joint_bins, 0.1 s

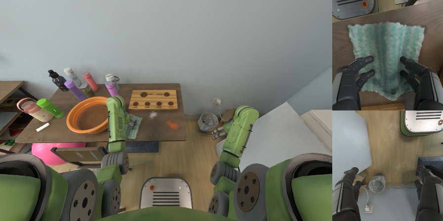R joints 30 -14 51 76 120 148 0, 412 -392 786, 0 0 -100, 1 100 0, 126, tips 18 -74 147, 18 74 147, -18 74 147, -18 -74 147. L joints 11 1 35 74 125 141 14, 503 276 765, 0 0 -100, 18 98 0, 57, tips 18 35 146, 18 -39 146, -18 -38 146, -18 38 146. Torso joints 644. Base. Head 0 53. Camera 106 -1 1483, 60 0 -80, 0 -100 0

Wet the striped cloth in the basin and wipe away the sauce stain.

128 128 128 128 128 128 128 255 128 128 128 128 128 128 128 128 128 128 128 128 128 128 128 128 128 128 128 97 128 127 128 128 129 128 128 129 128 128 127 128 128 128 128 128 128 128
